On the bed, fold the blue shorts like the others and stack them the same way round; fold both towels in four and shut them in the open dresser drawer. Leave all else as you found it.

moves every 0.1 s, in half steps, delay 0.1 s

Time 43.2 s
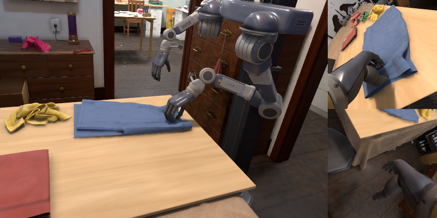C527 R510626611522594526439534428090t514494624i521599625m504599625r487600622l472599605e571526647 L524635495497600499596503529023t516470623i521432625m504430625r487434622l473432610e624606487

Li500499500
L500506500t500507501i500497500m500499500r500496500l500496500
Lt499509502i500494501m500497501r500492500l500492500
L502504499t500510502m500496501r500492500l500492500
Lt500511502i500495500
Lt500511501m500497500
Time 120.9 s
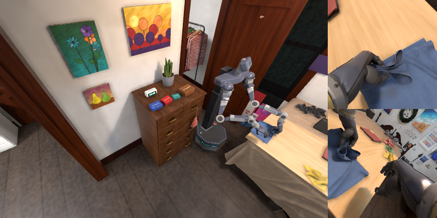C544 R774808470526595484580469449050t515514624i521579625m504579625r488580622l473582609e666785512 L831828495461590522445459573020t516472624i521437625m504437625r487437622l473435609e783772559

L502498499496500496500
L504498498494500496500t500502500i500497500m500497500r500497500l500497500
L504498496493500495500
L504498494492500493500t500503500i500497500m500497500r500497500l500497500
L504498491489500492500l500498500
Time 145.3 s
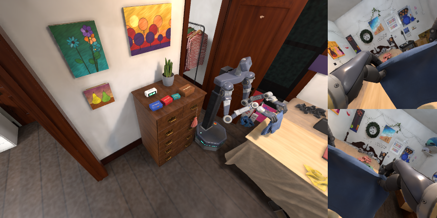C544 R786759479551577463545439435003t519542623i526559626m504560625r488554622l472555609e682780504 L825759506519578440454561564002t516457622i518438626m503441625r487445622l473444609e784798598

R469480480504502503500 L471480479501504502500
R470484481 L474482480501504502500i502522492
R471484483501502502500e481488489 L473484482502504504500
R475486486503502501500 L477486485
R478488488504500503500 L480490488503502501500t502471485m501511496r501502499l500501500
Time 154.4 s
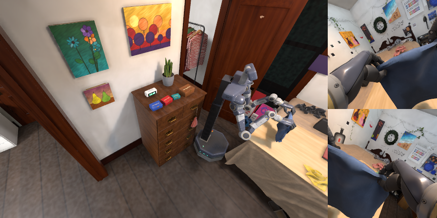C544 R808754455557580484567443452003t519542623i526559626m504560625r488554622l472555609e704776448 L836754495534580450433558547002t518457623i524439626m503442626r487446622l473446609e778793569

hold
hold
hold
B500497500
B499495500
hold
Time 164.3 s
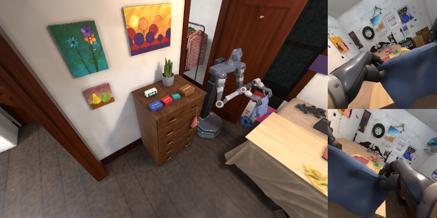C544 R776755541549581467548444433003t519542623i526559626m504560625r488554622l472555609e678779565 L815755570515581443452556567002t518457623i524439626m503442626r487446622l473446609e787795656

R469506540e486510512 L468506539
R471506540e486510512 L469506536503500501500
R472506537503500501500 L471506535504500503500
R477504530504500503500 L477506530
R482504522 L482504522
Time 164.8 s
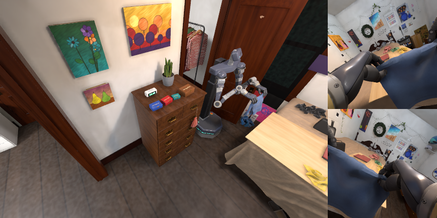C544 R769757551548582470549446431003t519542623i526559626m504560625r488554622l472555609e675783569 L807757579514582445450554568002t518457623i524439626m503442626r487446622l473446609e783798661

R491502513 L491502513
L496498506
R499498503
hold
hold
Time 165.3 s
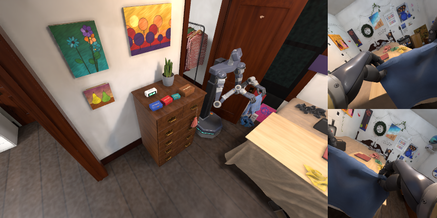C544 R767758552547583470549447431003t519542623i526559626m504560625r488554622l472555609e674783570 L806758580514583445450553568002t518457623i524439626m503442626r487446622l473446609e782799662

hold
hold
hold
hold
R499498503
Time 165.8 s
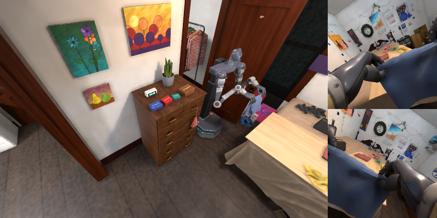C544 R767758552547583470549447431003t519542623i526559626m504560625r488554622l472555609e675783570 L806758580514583445450553568002t518457623i524439626m503442626r487446622l473446609e782799662

Re504502504
R500496504e519522524
Re533538544
Re537540551
Re536534549
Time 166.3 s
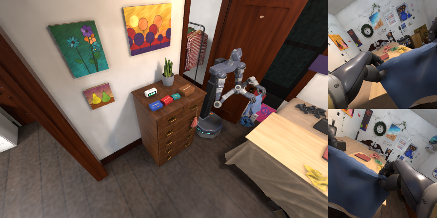C544 R768757552547583470550447431003t519542623i526559626m504560625r488554622l472555609e681790578 L806758580514583445450553568002t518457623i524439626m503442626r487446622l473446609e782798662

Re535528547
Re534524545
Re532520542
Re532516540
Re528512537
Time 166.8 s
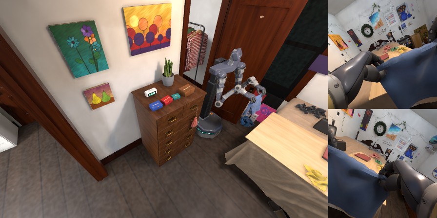C544 R768758552547583470550447431003t519542623i526559626m504560625r488554622l472555609e690796590 L806758580514583445450553568002t518457623i524439626m503442626r487446622l473446609e782798662

R498498501
hold
hold
hold
hold
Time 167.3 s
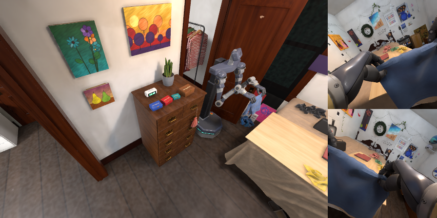C544 R768758552547583470549447431003t519542623i526559626m504560625r488554622l472555609e691797593 L806758580514583445450553568002t518457623i524439626m503442626r487446622l473446609e782798662

hold
hold
hold
hold
B499500500
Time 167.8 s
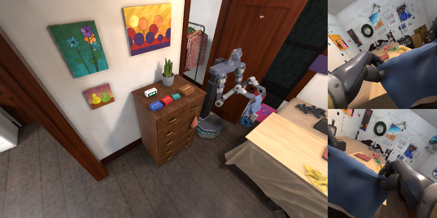C544 R768758552547583470549447431003t519542623i526559626m504560625r488554622l472555609e691797593 L806758580514583445450553568002t518457623i524439626m503442626r487446622l473446609e782798662

B492501500
B481502500
R496496509 L495496507500500500500 B468502500
B456503500
B447504500
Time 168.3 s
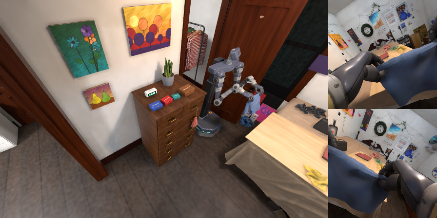C544 R761758563547583470550447431003t519542623i526559626m504560625r488554622l472555609e684797604 L800758591513583446450553569002t518457623i524439626m503442626r487446622l473446609e775798673

B442505500
B439505500
B438505500
B441504500
B447504500
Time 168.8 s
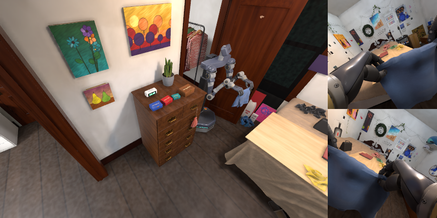C544 R743757593547583470549447431003t519542623i526559626m504560625r488554622l472555609e667797632 L782758620514583446450553569002t518457623i524439626m503442626r487446622l473446609e758798702

B454504500
B464503500
B476502500
B489501500
B495500500
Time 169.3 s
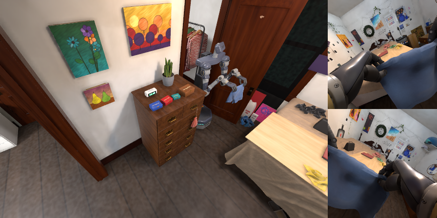C544 R734757608547583470549446431003t519542623i526559626m504560625r488554622l472555609e658797647 L772757636514583445450553568002t518457623i524439626m503442626r487446622l473446609e749798717

B492500500
B484500500
B475499500
B467499500
B460499500
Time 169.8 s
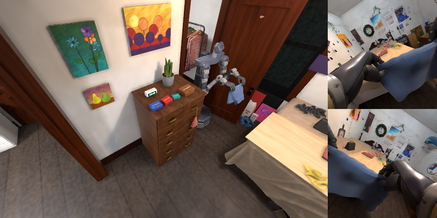C544 R730758613547583470550447431003t519542623i526559626m504560625r488554622l472555609e654797652 L768758641513583446450553569002t518457623i524439626m503442626r487446622l473446609e745798722

B454500500
B449499500
L501498502 B444499500
B439499500
B436499500
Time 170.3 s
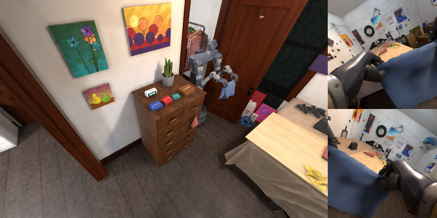C544 R711758638547583470550447431003t519542623i526559626m504560625r488554622l472555609e634797679 L749758666513583446450553569002t518457623i524439626m503442626r487446622l473446609e725798748

B433499500
B431499500
B431499500
B431498500
B432499500
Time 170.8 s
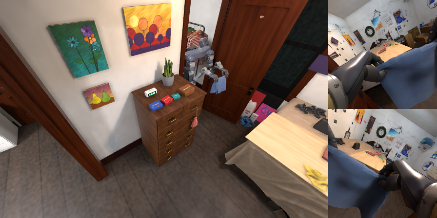C544 R687758669547583470549447431003t519542623i526559626m504560625r488554622l472555609e611797709 L726758697513583446450553569002t518457623i524439626m503442626r487446622l473446609e702798779

B433499500
B436499500
B440499500
B444499500
B449499500
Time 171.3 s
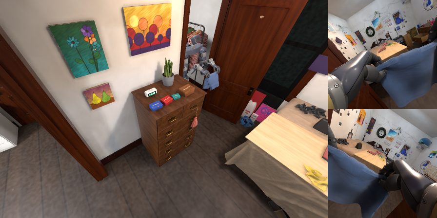C544 R666758697547583470549447431003t519542623i526559626m504560625r488554622l472555609e590797737 L705758725514583446450553569002t518457623i524439626m503442626r487446622l473446609e681798806

B455499500
B462499500
B469499500
B476500500
B483500500
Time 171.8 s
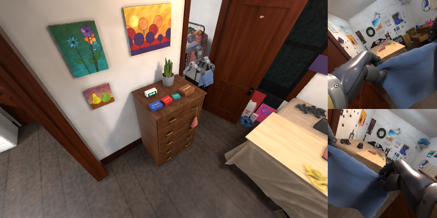C544 R655757712547583470549447431003t519542623i526559626m504560625r488554622l472555609e580797751 L693758740514583446450553569002t518457623i524439626m503442626r487446622l473446609e671798820

B491500500
B496499500
B492498500
B482495500
B471493500
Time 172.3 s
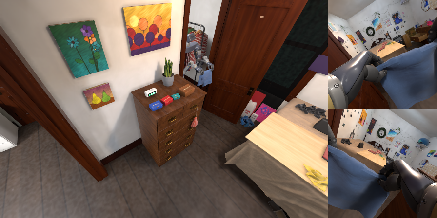C544 R652758715547583470550447431003t519542623i526559626m504560625r488554622l472555609e576797756 L691759743513583446450552569002t518457623i524439626m503442626r487446622l473446609e667798825

B462491500
B454489500
B448487501
B443486501
B440485500
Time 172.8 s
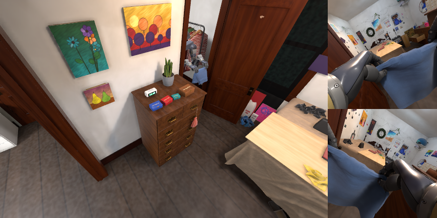C544 R630758735547583470550447431003t519542623i526559626m504560625r488554622l472555609e554797775 L668758762514583446450553569002t518457623i524439626m503442626r487446622l473446609e644798844

B437484500
B435484500
B435485500
B438485500
B441485501
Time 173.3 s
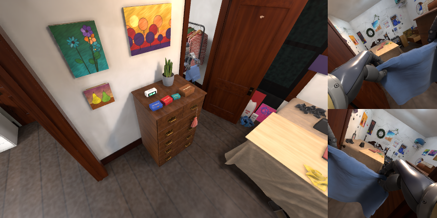C544 R604757756548583470549447431003t519542623i526559626m504560625r488554622l472555609e531797794 L643758784514583446450553568002t518457623i524439626m503442626r487446622l473446609e622798863

B446486501
B452488500
B459490500
B467492500
B476494500
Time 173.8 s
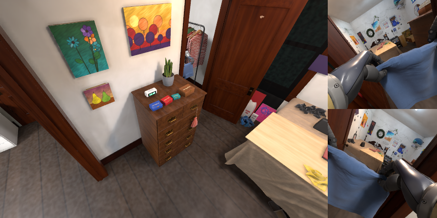C544 R583757774548583470550447431003t519542623i526559626m504560625r488554622l472555609e509797813 L621758802514583446450553568002t518457623i524439626m503442626r487446622l473446609e599798882

B486497500
hold
hold
hold
hold
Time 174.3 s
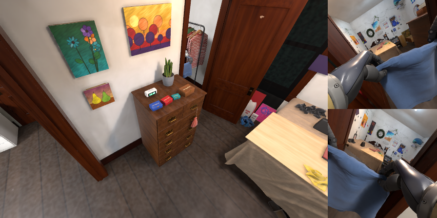C544 R580758777547583470550447431003t519542623i526559626m504560625r488554622l472555609e503797817 L618758805514583446450553568002t518457623i524439626m503442626r487446622l473446609e594798887

hold
hold
hold
hold
hold
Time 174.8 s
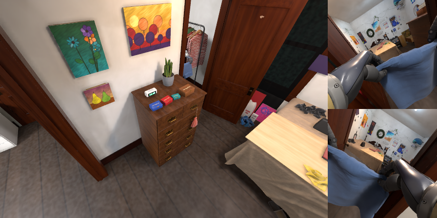C544 R579758777547583470550447431003t519542623i526559626m504560625r488554622l472555609e503797817 L618758805514583446450553568002t518457623i524439626m503442626r487446622l473446609e594798887

hold
hold
hold
hold
hold
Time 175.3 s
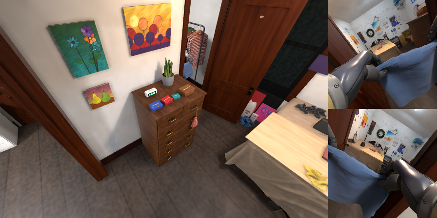C544 R580758777547583470550447431003t519542623i526559626m504560625r488554622l472555609e503797817 L618758805514583446450553568002t518457623i524439626m503442626r487446622l473446609e594798887

hold
hold
hold
hold
hold
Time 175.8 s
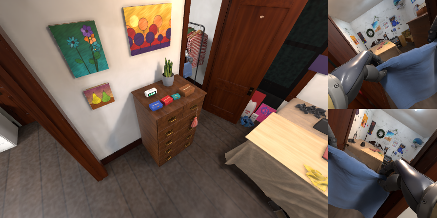C544 R580758777547583470550447431003t519542623i526559626m504560625r488554622l472555609e503797817 L618758805514583446450553568002t518457623i524439626m503442626r487446622l473446609e594798887

hold
hold
hold
hold
hold
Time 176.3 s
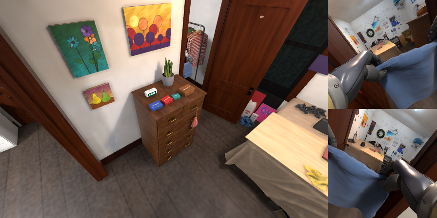C544 R580758777547583470550447431003t519542623i526559626m504560625r488554622l472555609e503797817 L618758805514583446450553568002t518457623i524439626m503442626r487446622l473446609e594798887

hold
hold
hold
hold
hold
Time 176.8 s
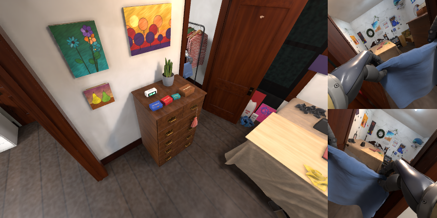C544 R580758777547583470550447431003t519542623i526559626m504560625r488554622l472555609e503797817 L618758805514583446450553568002t518457623i524439626m503442626r487446622l473446609e594798887

hold
hold
hold
hold
hold
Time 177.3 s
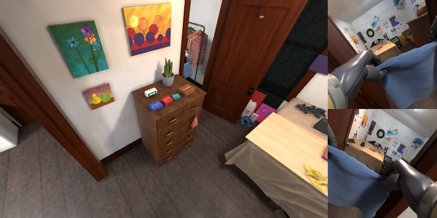C544 R580758777547583470550447431003t519542623i526559626m504560625r488554622l472555609e503797817 L618758805514583446450553568002t518457623i524439626m503442626r487446622l473446609e594798887

hold
hold
hold
hold
hold
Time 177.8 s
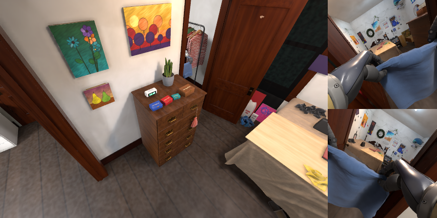C544 R580758777547583470550447431003t519542623i526559626m504560625r488554622l472555609e503797817 L618758805514583446450553568002t518457623i524439626m503442626r487446622l473446609e594798887

hold
hold
hold
hold
hold
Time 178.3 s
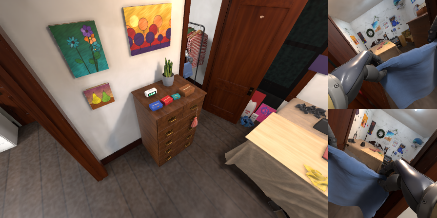C544 R580758777547583470550447431003t519542623i526559626m504560625r488554622l472555609e503797817 L618758805514583446450553568002t518457623i524439626m503442626r487446622l473446609e594798887

hold
hold
hold
hold
hold
